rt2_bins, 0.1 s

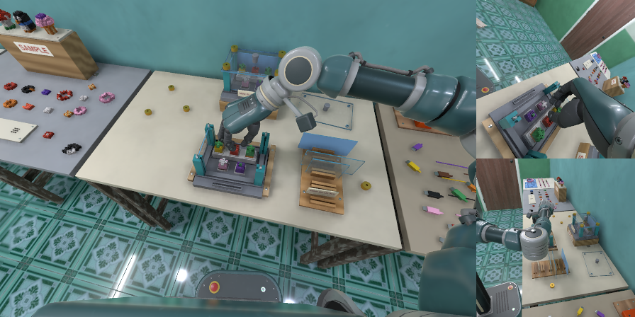R 429 11 143, 6 7 -100, -25 97 5, 13, tips 15 33 125, 23 61 126, 6 61 125, -10 40 66, -21 40 59. Base. Head 2 57. Camera 123 -1 545, 55 2 -84, 4 -100 0

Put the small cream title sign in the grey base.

0 124 117 129 126 128 143 219 128 128 128 128 128 128 128 128 128 128 128 128 128 128 128 128 128 128 128 128
